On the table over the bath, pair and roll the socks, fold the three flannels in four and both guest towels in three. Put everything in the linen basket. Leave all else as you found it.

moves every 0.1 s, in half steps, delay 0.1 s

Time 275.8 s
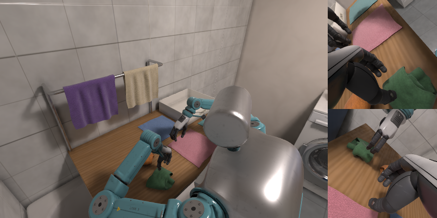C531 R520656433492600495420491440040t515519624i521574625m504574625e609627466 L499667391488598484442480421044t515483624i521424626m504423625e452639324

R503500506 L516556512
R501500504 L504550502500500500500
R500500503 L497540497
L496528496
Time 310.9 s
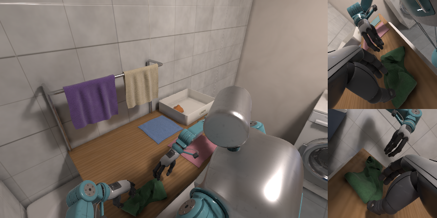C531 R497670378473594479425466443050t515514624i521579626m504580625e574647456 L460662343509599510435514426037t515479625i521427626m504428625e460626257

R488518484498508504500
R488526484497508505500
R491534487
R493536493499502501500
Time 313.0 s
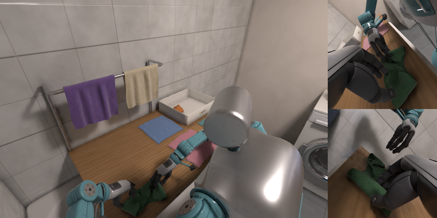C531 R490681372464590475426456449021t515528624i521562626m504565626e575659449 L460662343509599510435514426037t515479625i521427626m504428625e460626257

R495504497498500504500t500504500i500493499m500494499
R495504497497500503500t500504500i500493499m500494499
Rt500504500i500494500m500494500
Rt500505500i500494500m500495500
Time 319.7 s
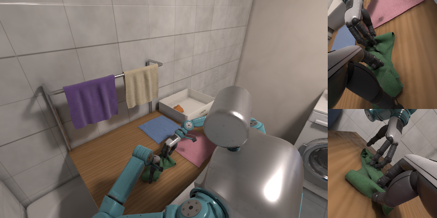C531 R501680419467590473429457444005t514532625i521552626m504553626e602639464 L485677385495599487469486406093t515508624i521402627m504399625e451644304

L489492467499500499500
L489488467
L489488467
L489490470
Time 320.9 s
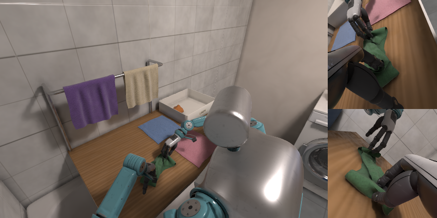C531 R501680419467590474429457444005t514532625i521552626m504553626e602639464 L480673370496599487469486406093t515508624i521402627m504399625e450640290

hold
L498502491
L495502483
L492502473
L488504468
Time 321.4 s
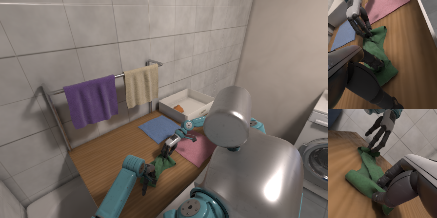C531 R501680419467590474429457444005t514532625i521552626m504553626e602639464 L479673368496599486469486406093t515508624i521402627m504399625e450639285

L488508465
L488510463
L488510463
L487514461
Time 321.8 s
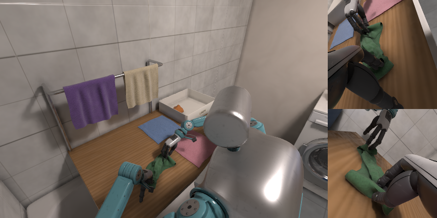C531 R501680419467590473429457444005t514532625i521552626m504553626e602639464 L476675360495599487469486406093t515508624i521402627m504399625e453637275

L487514461
L488514463
L488512463
L488510463
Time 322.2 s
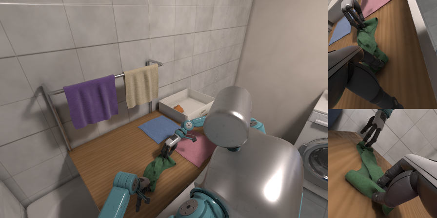C531 R501680419467590473429457444005t514532625i521552626m504553626e602639464 L474678352496599487469486406093t515508624i521402627m504399625e456632265

L489508464
L489504470
L491502478
L494500484
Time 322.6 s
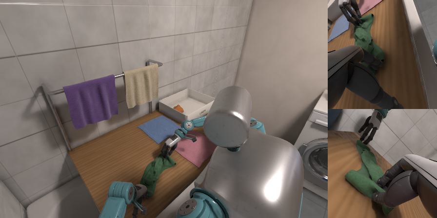C531 R501680419467590473429457444005t514532625i521552626m504553626e602639464 L471679345496599487469486406093t515508624i521402627m504399625e460627258

L498500491
hold
hold
hold
R501494501503498495500 L499490499t500494500i500499499m500505500
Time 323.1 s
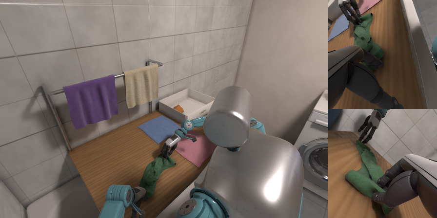C531 R501680419467590474429457444005t514532625i521552626m504553626e602639464 L471679343496599487469486406093t515508624i521402627m504399625e460626257

R503488503509498489500e487468509 L496482498503502500500t500488500i500505499m500511500
R501482501514498482500 L493474498504502499500t500488500m500512500
R501482501517498480500 L492472500506504497500t500489500i500504498m500512500
R497484500518498478500 L490472504506506497500t500488500i500506499m500512500
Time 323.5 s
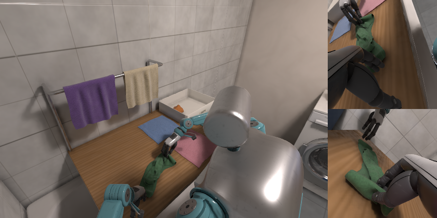C531 R502678420476595480427468440005t514532625i521552626m504553626e597631466 L470675343496599489467488406072t515496625i521408626m504410625e461624255

R496488498520496477500 L488472508507506496500t500496500i500510500m500505500
R495490497521494476500 L484476512507506496500t500497500i500511500m500505500
R493492495521494476500 L481478515506506497500t500497500i500504500
R493492495523494477500 L481482517506508497500i500503500
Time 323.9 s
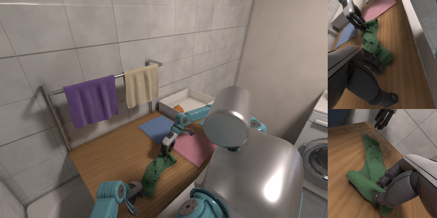C531 R502676420493600494425491434005t515532625i521552626m504553626e587625466 L467669345498600494463494407055t515489625i521419626m504419626e460624256

R492492494523492477500 L481486517507508496500i500502500
R491492490521492479500 L481490517509508498500
R488492487521490479500e437464481 L480492520509508498500
R487490485522490480500 L480492526507510496500
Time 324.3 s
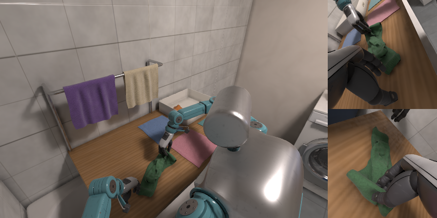C531 R501674419509599510429513431005t515532625i521551626m504552626e574618463 L463666349500600499457499410050t515486625i521421626m504421626e458626259

R484492482522490480500 L477492528507510496500
R483496481522490480500 L477494528506510497500
R481498482522490480500 L477498531506508497500e484514533
R481500479519488483500 L475500535507510496500
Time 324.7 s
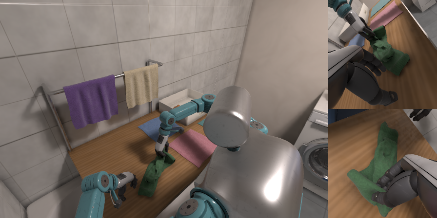C531 R498673416523594527438535430005t515532625i521551626m504552626e559612456 L458665355503600504450505413050t515486625i521421626m504421626e455630266

R480502478519486485500 L474500540507510496500
R480506478518484487500 L475500541507510496500
R479508476516486488500 L475500541507510496500
R480514478512488492500 L477500537507510496500
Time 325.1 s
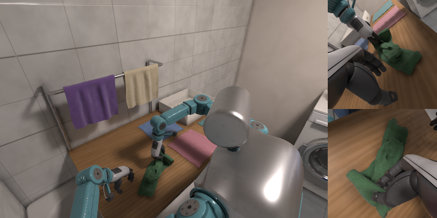C531 R494673412529586542451551430005t515532625i521551626m504552626e548611446 L453665364507599509444511418050t515486625i521421626m504421626e452635276

R481516479507490496500 L480500531507508496500
R487516485 L486500523506506497500
R491514490500496500500 L491500514504504499500
R495508494 L495500507
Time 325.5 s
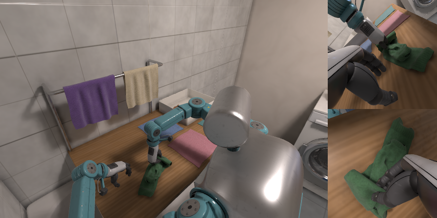C531 R490676408530583548456556430005t515532625i521551626m504552626e543612442 L449665370510599513440517422050t515486625i521421626m504421626e450637283

hold
R500500500
hold
R500500500499500501500m500496498
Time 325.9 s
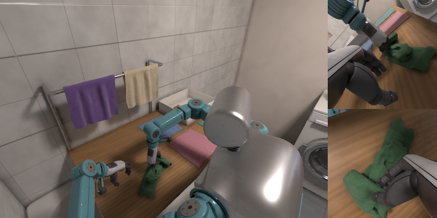C531 R490677408529583548457556429005t515532625i521551626m504552626e543613442 L449665371510599514440517422050t515486625i521421626m504421626e450637283

R499500499493500504500t501506498i500500499m500502499
R499500499488500508500t500497500i500512501m500512500e515500516
R499498499485500511500t500491500i500522501m500518500
R497498497484500509500t500489500i500518499m500516500
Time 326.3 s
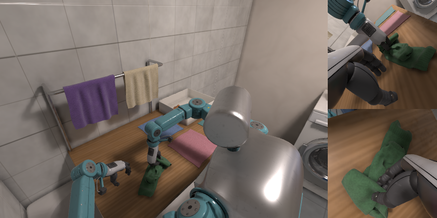C531 R489677407525588541454548425019t515529625i521563627m504563626e545613445 L449665371510599514440517422050t515486625i521421626m504421626e450637283

R499500496484500509500i500510499
R497500497484500509500t500497500i500502500m500503500
R497498497482500510500
R497498497484500509500
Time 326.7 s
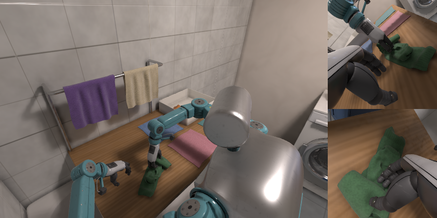C531 R489677406518594530451535420035t515522625i521572626m504572626e550616449 L449665371510599514440517422050t515486625i521421626m504421626e450637283

R499500496484500509500
R500500497484500509500
R500500500
R500500500497500503500
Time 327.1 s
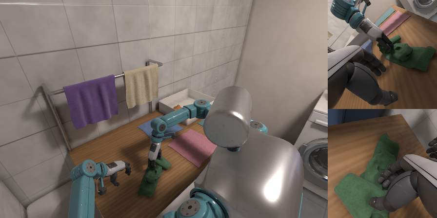C531 R488677405513597521450524417035t515522625i521571626m504572626e553619452 L449665371510599514440517422050t515486625i521421626m504421626e450637283

R499500499
hold
hold
R501488501496500501500t500499500i500502500m500502500
R501476501493500504500t500493500i500507500m500507500
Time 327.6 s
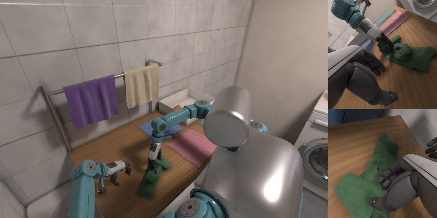C531 R488676405512597520450524417035t515522625i521572626m504572626e554619452 L449665371510599514440517422050t515486625i521421626m504421626e450637283

R503466503488500508500t500487500i500513500m500512500
R501458504482500510500m500511500
R506456513478500512500i500507499
R514460522477498513500i500502499e548506530
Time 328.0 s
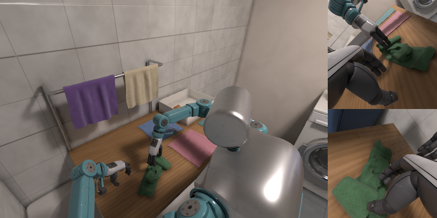C531 R488669405506599510449511415059t515510625i521584626m504584626e560620456 L449665371510599514440517422050t515486625i521421626m504421626e450637283

R521470532477496513500e554512530
R523480541478494512500
R524492545478494512500
R527504545478496512500
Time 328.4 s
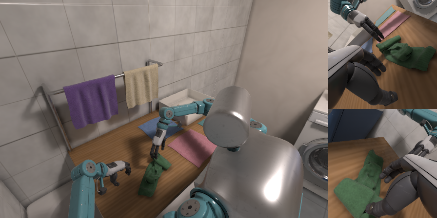C531 R492663412496600493451492413062t515509625i521585625m504585626e572624462 L449665371510599514440517422050t515486625i521421626m504421626e450637283

R526512541482496510500
R519516534485496508500
R513516523490498504500
R509512516494498503500
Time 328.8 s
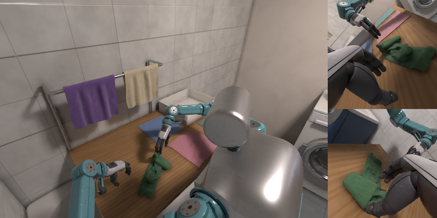C531 R497665420489597480455478414062t515509625i521585625m504585626e580630464 L449665371510599514440517422050t515486625i521421626m504421626e450638283

R505506509
hold
hold
hold
R498504491499502501500t500499500i500501500m500501500
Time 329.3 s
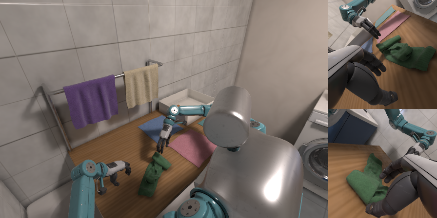C531 R498666421489597479455476414062t515509625i521585625m504585626e581631464 L449665371510599514440517422050t515486625i521421626m504421626e450637283

R495510486494504503500
R494518478491508505500i500501500
R493524474488510508500e511520498
R493530477485512508500
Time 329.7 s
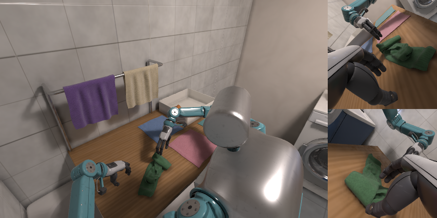C531 R497669417485596475453471417063t515508625i521586625m504586626e583635463 L449665371510599514440517422050t515486625i521421626m504421626e450637283

R494534481487512506500
R495540486491506505500
R495538491497502503500
R496530496
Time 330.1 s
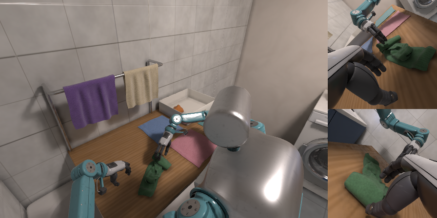C531 R495676414479593468449462423063t515508625i521586625m504586626e584641462 L449665371510599514440517422050t515486625i521421626m504421626e450637283

R499518499
R500508500
hold
Rt500499500
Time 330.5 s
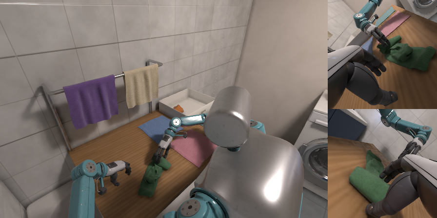C531 R495679413479593469449463423063t515508625i521586625m504586626e584642461 L449665371510599514440517422050t515486625i521421626m504421626e450637283

hold
Rt500502500i500497500m500497500
R499504499t500504500i500495500m500495500
R500506497499500501500i500495500m500495500
R499506496497500503500t500504500i500495500m500495500 L500500500
Rt500504500i500495500m500495500
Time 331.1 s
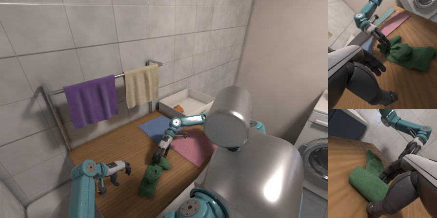C531 R495680413478592468449462423054t515512625i521580625m504581626e584642461 L449665371510599514440517422050t515486625i521421626m504421626e450637283

R497506497496500501500t500504500i500495500m500494500
R499506496t500504500i500495500m500494500
R499506496497500503500t500504500i500495500m500494500
R499506496t500504500i500495500m500494500
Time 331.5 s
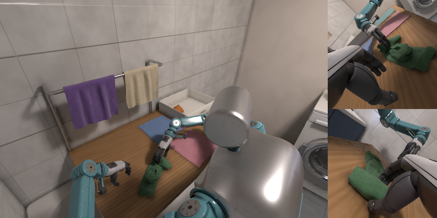C531 R494680412477592467450460424042t515517624i521574625m504574626e584643461 L449665371510599514440517422050t515486625i521421626m504421626e450637283

R497506497496500501500t500504500i500495500m500494499
R497506497t500504500i500495500m500494499
R499506496t500504500i500495500m500494500
R499504496499498501500t500504500i500495500
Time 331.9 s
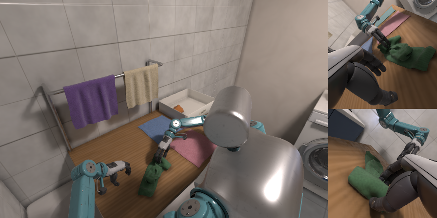C531 R494680412477591465450458424030t515522624i521568625m504567625e584644460 L449665371510599514440517422050t515486625i521421626m504421626e450637283

R499504496497498503500t500504500i500495500m500495500
Rt500504500i500495500m500494500
R499504496496500501500t500504500i500495500m500494500
R499506496t500504500i500495500m500494499
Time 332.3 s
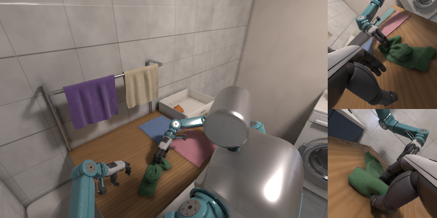C531 R493681411476590463451456425021t515526624i521562626m504561626e584646460 L449665371510599514440517422050t515486625i521421626m504421626e450637283

R497506497499500501500t500505500i500494500m500493499
R497506497499500501500t500505500i500494500m500493499
Rt500505500i500493499
Rt499500500i500492499m500498499
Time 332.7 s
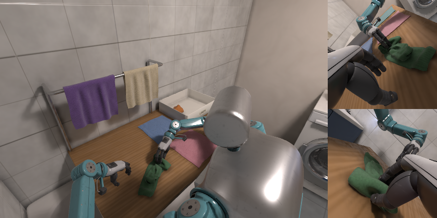C531 R493681411475589462451454426014t516528625i521557626m504557626e584646460 L449665371510599514440517422050t515486625i521421626m504421626e450637283

Ri500492499
Rt500505499i499496499m500497499
Rt500510498i499495497m500495498
Rt500512498i499493497m500494498
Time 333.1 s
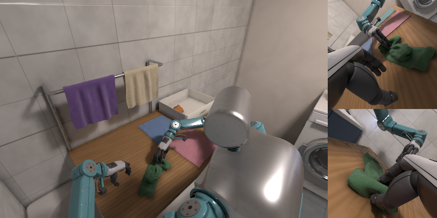C531 R493681410475589462451454426013t515528625i521555626m504557626e584647460 L449665371510599514440517422050t515486625i521421626m504421626e450637283

Rt500511497
hold
R501504499t500511497
R501498501504500496500
R501492504510500493500
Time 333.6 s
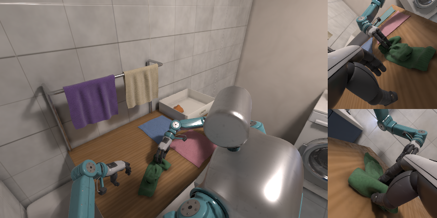C531 R493681411476590463451456425011t515530624i521555626m504556626e584646460 L449665371510599514440517422050t515486625i521421626m504421626e450637283

R501484507518498490500e485458513
R504480510522498486500
R504478513524498484500
R505480514525496483500
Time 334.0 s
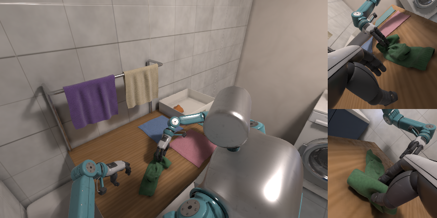C531 R494677413485596476448472419010t515530625i521555626m504555626e580637462 L449665371510599514440517422050t515486625i521421626m504421626e450638283

R505482517526496484500
R503486519526496484500
R504488513526496484500
R501488507526496484500
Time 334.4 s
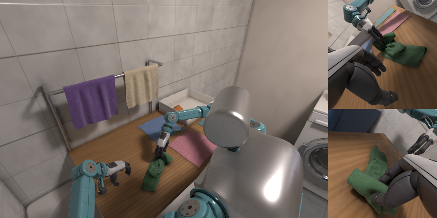C531 R495674417497600495449494414010t515530625i521554626m504555626e575628462 L449665371510599514440517422050t515486625i521421626m504421626e450638283

R499490501526494484500
R496490496528492486500e457456485
R494490487528492486500
R492490483528494486500
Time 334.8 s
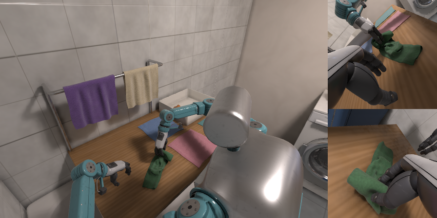C531 R495672417507599515454517413010t515530625i521554626m504555626e566619459 L449665371510599514440517422050t515486625i521421626m504421626e450637283

R491494478526494487500
R490494477526492487500
R489496475528492486500
R489498472528492486500
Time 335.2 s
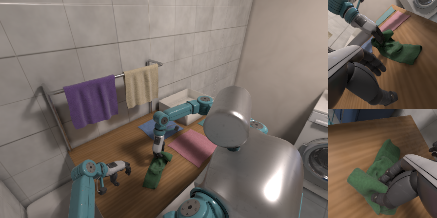C531 R493670413516592535461538416009t515530625i521554626m504555625e554613452 L449665371510599514440517422050t515486625i521421626m504421626e450637283

R487502471526490487500
R488506468525488491500
R486510464523486493500
R486514464520486493500
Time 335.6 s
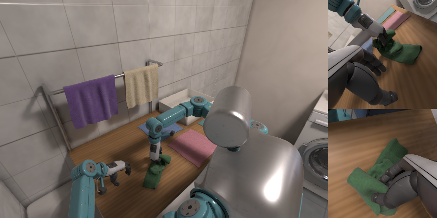C531 R491671407519583553471556422009t515530625i521554626m504555625e543610442 L449665371510599514440517422050t515486625i521421626m504421626e450637283

R486518469512490495500
R490518477501492499500e484504479
R494516484496496501500
R496512490497498503500
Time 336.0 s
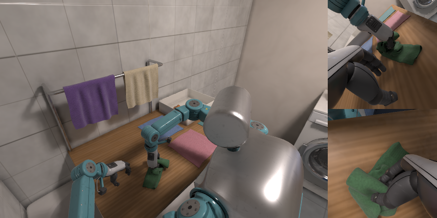C531 R488675402517580557477560423009t515530625i521554626m504555625e539611436 L449665371510599514440517422050t515486625i521421626m504421626e450637283

R497508494
hold
hold
R500498500491500502500
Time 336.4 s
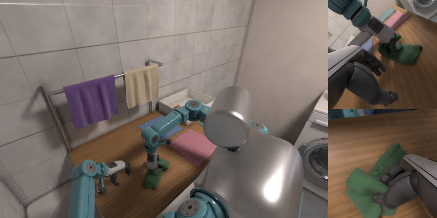C531 R488676401516581557477559423009t515530625i521554626m504555625e538612436 L449665371510599514440517422050t515486625i521421626m504421626e450637283

R500498497483500505500t500506499i500499499m500501500
R500498497478500506500t500497499i500510500m500511500
R499500496480500505500t500490500i500518500m500518500
R497498497480500505500t500489500i500518499m501517499
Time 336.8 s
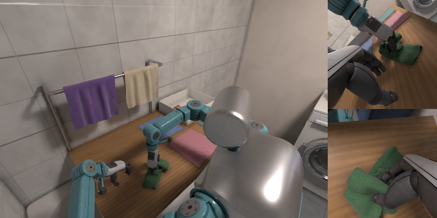C531 R488676400513588545475547415023t515527624i521564626m504565626e542614441 L449665371510599514440517422050t515486625i521421626m504421626e450637283

R499500499480500505500m501510500
R499498499480500507500i500504500m500503500
R500500497480500507500t500499500
R499498496481500506500
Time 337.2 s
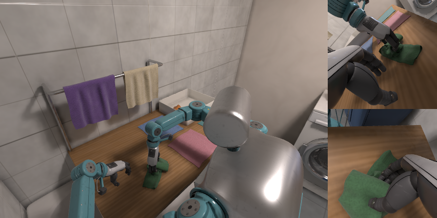C531 R487676399509595531473533409041t515519624i521575626m504574625e546618445 L449665371510599514440517422050t515486625i521421626m504421626e450637283

R500500497483500505500
R499500499489500502500
hold
hold
